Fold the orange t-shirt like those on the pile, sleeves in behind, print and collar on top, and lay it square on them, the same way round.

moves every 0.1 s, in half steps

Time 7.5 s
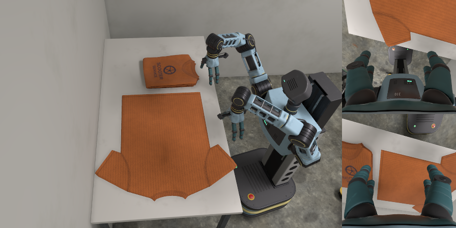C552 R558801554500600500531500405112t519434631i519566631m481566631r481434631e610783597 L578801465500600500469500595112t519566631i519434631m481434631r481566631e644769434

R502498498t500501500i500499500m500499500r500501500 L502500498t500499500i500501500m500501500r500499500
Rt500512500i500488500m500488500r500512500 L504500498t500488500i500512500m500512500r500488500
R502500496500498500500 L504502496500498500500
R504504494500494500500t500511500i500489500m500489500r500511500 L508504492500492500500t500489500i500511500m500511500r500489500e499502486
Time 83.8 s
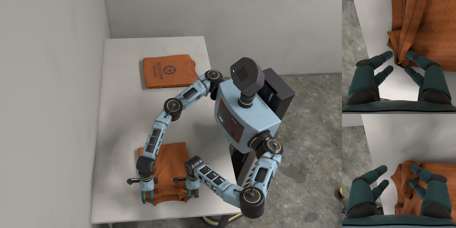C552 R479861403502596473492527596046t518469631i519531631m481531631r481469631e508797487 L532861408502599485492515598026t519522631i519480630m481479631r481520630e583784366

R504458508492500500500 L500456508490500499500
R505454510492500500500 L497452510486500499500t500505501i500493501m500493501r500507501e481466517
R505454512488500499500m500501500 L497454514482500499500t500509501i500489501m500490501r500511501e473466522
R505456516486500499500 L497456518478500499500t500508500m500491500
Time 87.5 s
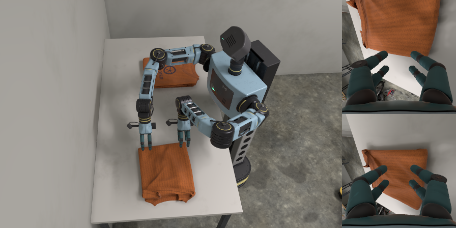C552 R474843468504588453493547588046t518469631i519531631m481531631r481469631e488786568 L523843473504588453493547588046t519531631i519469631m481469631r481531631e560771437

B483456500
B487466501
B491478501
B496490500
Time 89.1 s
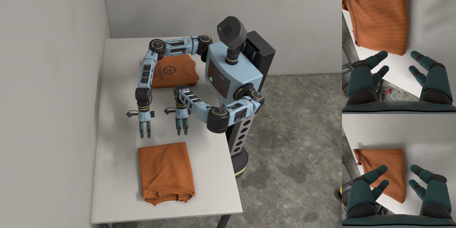C552 R473844484505588452492548588046t518469631i519531631m481531631r481469631e486787584 L521844489504588452492548587046t519531631i519469631m481469631r481531631e557772454

R496520494492496500500 L494520496492498500500
R496524492488496499500 L494526494488496499500
R497530490488496499500 L492530494488494499500
R497532486486496499500 L492534492486494499500
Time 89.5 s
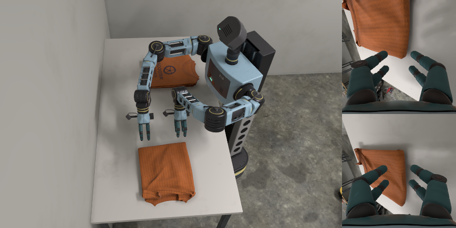C552 R472848482506585448491552585046t518469631i519531631m481531631r481469631e486791585 L520848488506585447490553584046t519531631i519469631m481469631r481531631e554774457

R499534484486494499500 L495536490486494499500
R499536482486494499500 L495536488486496499500
R501536482486494499500 L497536488488496499500
R503538480488496499500 L499536486490496499500
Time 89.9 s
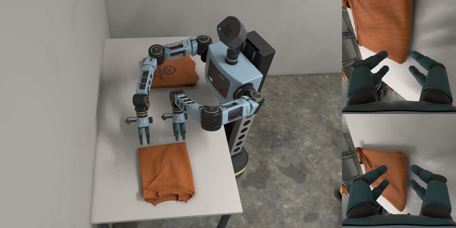C552 R471854479509581442488559580046t518469631i519531631m481531631r481469631e487797584 L519854486509580441488560579046t519531631i519469631m481469631r481531631e551777460

R503536480490498499500 L501536482492498500500
R503536480492500502500 L503536480494500500500
R505532480 L505532480494500500500
R505526482496500502500 L505526482
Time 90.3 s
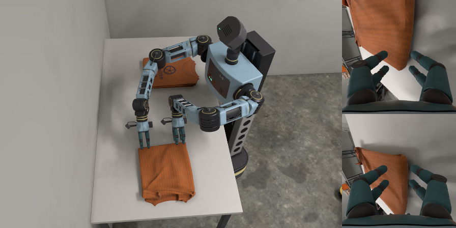C552 R472860475510578438488563577046t518469631i519531631m481531631r481469631e488802581 L519860483510578438488563577046t519531631i519469631m481469631r481531631e550780461

R507520486496500500500 L505520484
R505514490 L505514488
R504508494 L504508492
R502504496 L504504498498500500500
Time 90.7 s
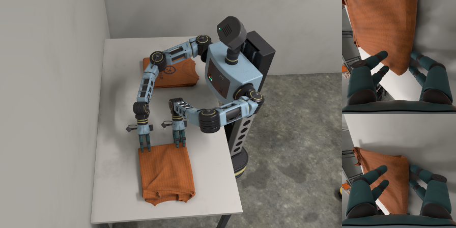C552 R472863473510577437488564576046t518469631i519531631m481531631r481469631e489804579 L519863480510577437488564576046t519531631i519469631m481469631r481531631e550782460

hold
hold
hold
R502500500t500505500i500495500m500496500r500505500 L502502500t500495500i500505500m500505500r500495500
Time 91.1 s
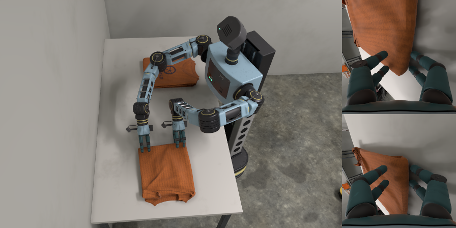C552 R472864472510577437488564576046t518469631i519531631m481531631r481469631e489804579 L519864480510576436488564576046t519531631i519469631m481469631r481531631e549782460

R502502500 L502504498
R502506500i500495500m500496500r500505500 L502506498t500495500i500505500r500495500
R504506500t500505500i500494500m500496500r500505500 L502506498t500495500i500505500m500505500r500495500
R504506498t500505500i500494500m500496500r500505500 L502506500t500495500i500505500m500505500r500495500
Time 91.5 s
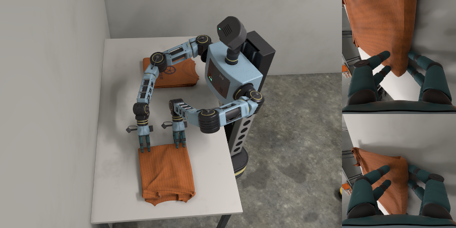C552 R472865472510577437488564576034t518475631i519525631m481526631r481474631e489805579 L519865480510577436488564576033t519525631i519475631m481475631r481525631e549783460

R504506498t500505500i500494500m500496500r500505500 L502506500t500495500i500505500r500495500
R502506498t500505500i500494500m500496500r500505500 L502506498t500495500i500505500m500505500r500495500
R502506498t500505500i500494500m500496501r500505500 L500506498t500495500i500505500m500505500r500495500
R502506498t500505500i500494500m500496501r500505500 L500506498t500495500i500505500r500495500
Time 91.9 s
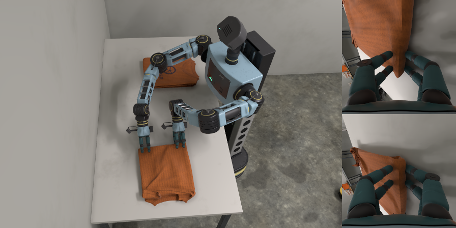C552 R472866472510577437488564576021t518481631i519518631m481520631r481480631e490805578 L519866480510576436488564576022t519519631i519480631m481480631r481519631e549783460

R502506498t500505500i500494500m500496501r500505500 Lt500495500i500505500m500505500r500495500
Rt500505500i500494500m500496500r500505500 L502504498t500495500i500505500m500505500r500495500
R502504498t500505500i500494500m500496500r500505500 L502504498t500495500i500505500m500505500r500495500
Rt500505500i500494500m500496501r500505500 Lt500495500i500506500m500505500r500495500
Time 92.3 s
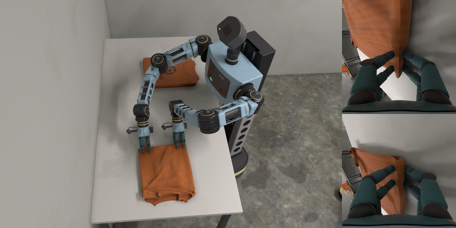C552 R472867471510577437488564576011t518485631i519513632m481515631r481485631e490806577 L519867479510576436488564576012t519513631i519485631m481483631r481514631e549784460

R502502500t500506500i500494500r500505500 L502502500t500495500i500506500m500506500r500495500
Rt500506499i500493499m500496500r500506499 Lt500495500i500506500r500495500
Rt500507499i500492499m500495500r500506500 Lt500494499i500507499m500507499r500494499
Rt500502499i500496499m500494500r500507500 Lt500493499i500508499m500508499r500494499
Lt500495499i500504499r500493499
Ri500497498m500493499 Lt500498499m500503499
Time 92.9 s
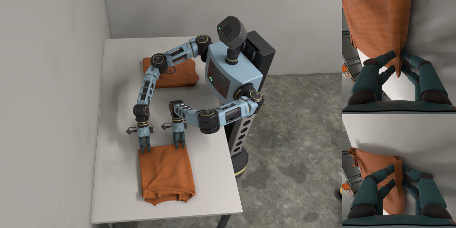C552 R472867472510577437488564576009t518486632i519511633m481511633r481487633e490806577 L519867479510576436488565575007t519510632i519487633m481486633r481511632e549784461

Rt500509497i500489495m500491496r500512495 Lr500495499
Rt500519491i500474486m500475486r500527485 Lt500487494i500521490m500520491r500483491
Rt500528484i500462474m500464474r500540472 Lt500476487i500535479m500535480r500469480
Rt500530482i500459469m500461470r500542468 Lt500470481i500543468m500543469r500461469
Ri500460469
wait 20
R502498502 L502500500
R502496502 L502498500
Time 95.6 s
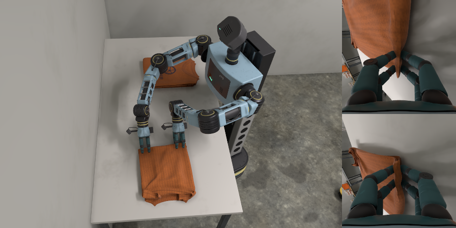C552 R472867471510577436488564576003t518488631i519508631m481509631r481489632e490806577 L519867479510576436488565575003t519508631i519489632m481488632r481509631e549784461

R502492502 L502494498502500500500
R502488502502500500500 L502488500
R502482502 L502482500504500502500
R502478502504500500500 L502476500
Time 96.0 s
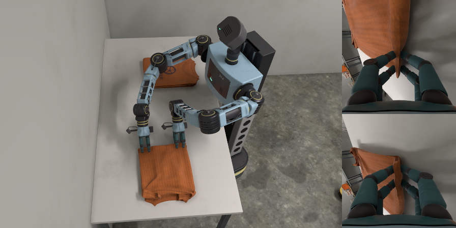C552 R472865472510577437488564576003t518488631i519508631m481508631r481489632e490805578 L519865479510577437488564576003t519508631i519489632m481489632r481509631e550783460

R502470502504500500500 L502470500504500500500
R504464500504500500500 L502466500504500500500
R504458500504500502500 L502460502506500500500
R504454502506500502500 L504456502506500500500
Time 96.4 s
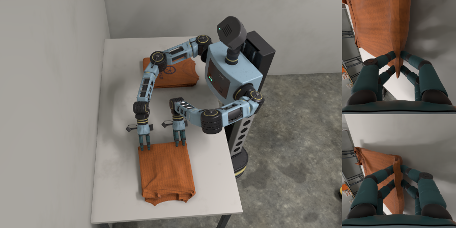C552 R472860472510579439488562578003t518488631i519508631m481508631r481490632e489802578 L519860479510579439488562578003t519508631i519489632m481489632r481509631e552779458

R504448502506500500500 L504450502506500500500
R504446504508500500500 L504446500506500500500
R504444504506502500500 L504444500506502500500
R504442504506502500500 L504442502506502500500
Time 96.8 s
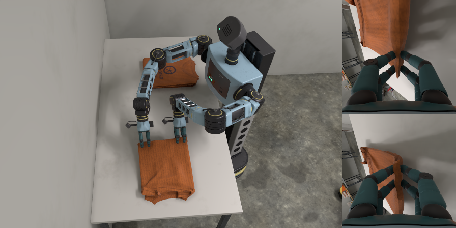C552 R473852472509581442488559580003t518488631i519508631m481508631r481490632e489796577 L520852479509581442487559580003t519508631i519489632m481489632r481509632e555775455

R506442506506502500500 L504442502506502500500
R506440506508500500500 L506442502506502500500
R506440506508500502500 L506442502506500500500
R506440504508502500500 L506442502506500500500e523470491
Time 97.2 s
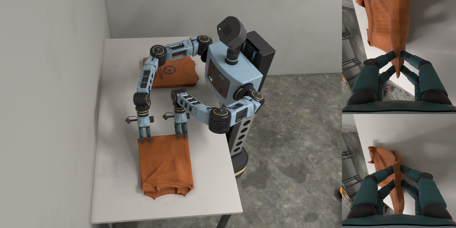C552 R473842473508583445488555582003t518488631i519508631m481509631r481490632e489790577 L520842480508583445488555582003t519508631i519489632m481489632r481509632e559770452

R506440506506502500500 L506440504506502500500e524458497
R506438508506502500500 L506440504506502500500e526450501
R505436510506502500500 L506436506506502500500e526454501
R507434514508502500500 L508434508508502500500e526464499
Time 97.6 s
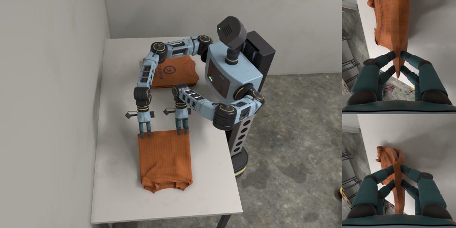C552 R474833474507585448489553584003t518488631i519508631m481509631r481490632e489784577 L521833480507585448489553584003t519508631i519489632m481489631r481509632e564763452

R509432519508504500500 L507432510508504500500e526470497
R509432521508506500500 L509432513508504500500e526464503
R511430525508506500500 L511430517506506500500e528456510
R512430529508506500500 L513430519506506500500e528458510
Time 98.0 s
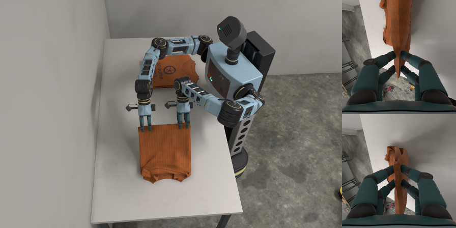C552 R475820477505587452491549587003t518488631i519508631m481509631r481490632e490778578 L522820482505588452491548587003t519508631i519489632m481489631r481509632e569756452

R512430531508506500500 L513430521506506500500e526466507
R512430533506506500500 L513430521506506500500e528466510
R514432535506508500500 L513432521508508500500e529462514
R514432537508508500500 L515434521508508498500e529464514
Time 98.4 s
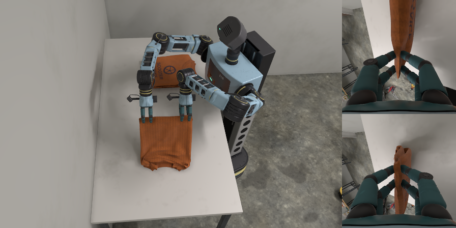C552 R476809482503589455494545589003t518488631i519508631m481509631r481490632e490771582 L524809485502589455494545589003t519508631i519489632m481489631r481509632e574750454

R516436537508508500500 L517436521508510498500e526472509
R516438537508510500500 L517440521506510498500e525472511
R516444537508510500500 L515444521506510500500e527470514
R516448537508510500500 L515448519506510500500e525474511
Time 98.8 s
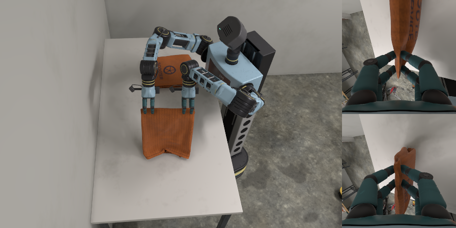C552 R479798488500591459499541591003t518488631i519508631m481509631r481490632e492765585 L526799489500591459499541591002t519508631i519490631m481489631r481509632e579744456

R516450537508512498500 L515450519508510500500e522484505
R518454537508512498500 L517454517508512498500e518492501
R520456539508514498500 L517456517508514498500
R520456543508516498500 L517456515508516498500
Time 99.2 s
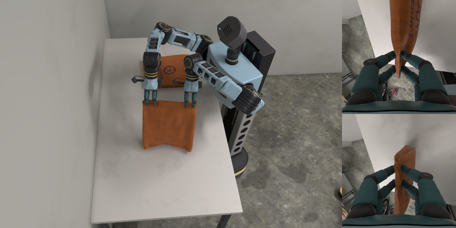C552 R481791494498592462505538592003t517489631i519508631m481509631r481490632e493761588 L528791491498593462505538593002t519508631i519490631m481490631r481509632e583742457

R521456545508518498500e515466523 L517456515508518498500
R523456549510520499500 L519458515508520498500
R525458550510522499500 L519460515508522498500
R525460552510524499500 L519460513508524498500
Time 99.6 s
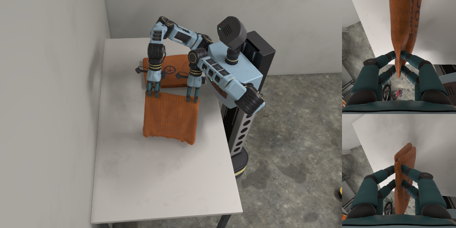C552 R484784502495594467515534593003t517489631i519508631m481509631r481490632e496755593 L531784494495594467515533593002t519508631i519490631m481490631r481510632e585741456

R527464552508524498500 L517462511506524496500
R527466552508524496500 L517466511506524496500m500539471
R529468552508526496500t502528483 L515470511508524496500
R531472552508526496500 L515472511508526496500
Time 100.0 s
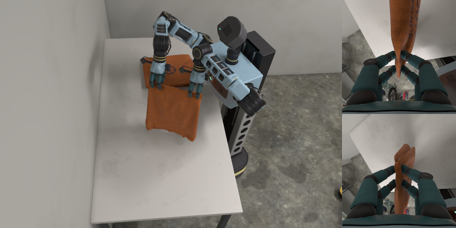C552 R488778511491596473530529591003t517489631i519508631m481509631r481490631e498751598 L534778496491596473530528591002t520508631i519490631m481490631r481510632e587742455

R531476550508526496500 L515476511508526496500
R533480548508526496500t501528483 L515480511506526496500e508502492
R533484548508526494500 L514484509506526496500
R533488546508526494500 L514488509508526496500
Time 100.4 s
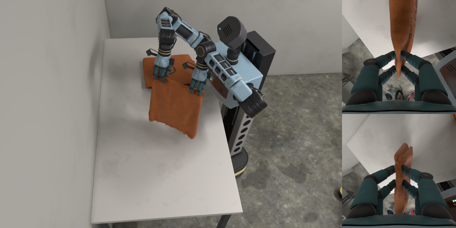C552 R493774520489597478544525587003t518489631i519508631m481509631r481491631e500748603 L536774498489597479544524587002t520508631i519490631m481490631r481510632e588742453

R536492544508526494500 L514490507508526494500
R536492542508526494500 L512494507508526494500
R536494542508528494500 L512494507506528494500
R538494542508528494500 L512494507506528494500
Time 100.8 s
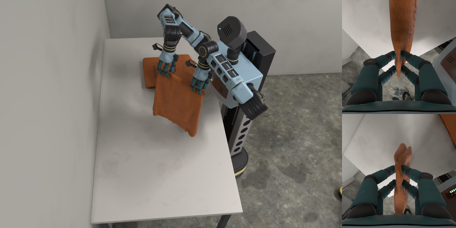C552 R499773527489598484557520580003t518489631i519508631m481509631r481491631e502746607 L537773499489598485557519580002t520508631i519490631m481490631r481510632e589744451

R540494542508528494500 L512494507506528494500
R542494540508528492500r500539470 L510494507506528494500
R542494538506528492500 L508496506506530494500
R542496538506530492500e517486521 L508496506506530492500e496508494
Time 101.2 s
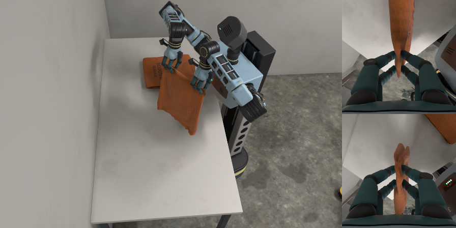C552 R505772534490599490570515570002t517489631i519508631m481509631r481491631e504745611 L539772500490599490570514570002t520508631i519490631m481490631r481510632e588746450

R542496536506528492500 L506496506506528492500
R542496534506528492500 L506496506504528492500
R538496530504526494500 L506498506504526494500i500540470
R535498526504524494500 L504498504504524496500e502500500
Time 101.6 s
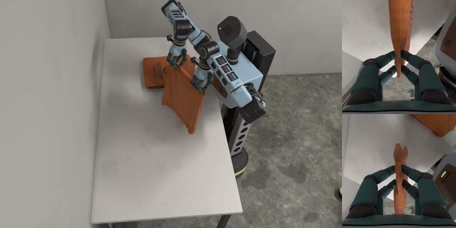C552 R511772539492599494580510560002t517489631i519508631m481509632r481491631e507743614 L540772501492600494580510560002t520508631i519490631m481490631r481510632e587747449

R531498522504520494500 L504498504502520496500
R529498520504518494500 L504498504502518496500e508492504
R523498515502514496500 L504498504502514496500
R519500513502512496500 L502498502502512496500
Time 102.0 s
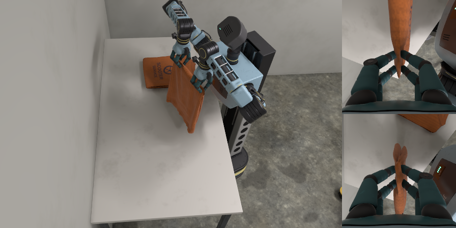C552 R517772543494600497587507549002t517489631i519508631m481509631r481491631e508742616 L540772502494600497587506549002t520508631i519490631m481490631r481510632e588746449

R514500509 L502498502
R510498507500506498500 L502500502500506498500
R506498502 L504500502
hold
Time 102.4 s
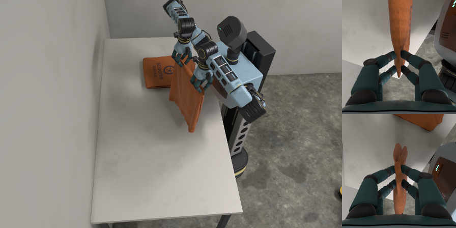C552 R518772544495600497589505546002t517489631i519508631m481509631r481491631e509741617 L540772502496600498589505546002t520508631i519490631m481490631r481510632e588746449

hold
hold
hold
hold
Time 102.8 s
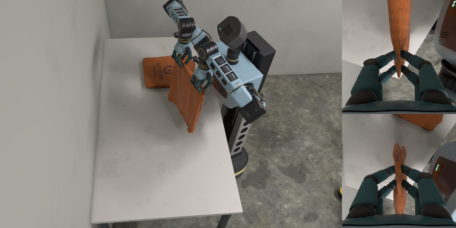C552 R518772544495600497589505546002t517489631i519508631m481509631r481491631e508741617 L540772502496600498589505546002t520508631i519490631m481490631r481510632e588746449

B498498499
B493494495
B486487490
B478479484
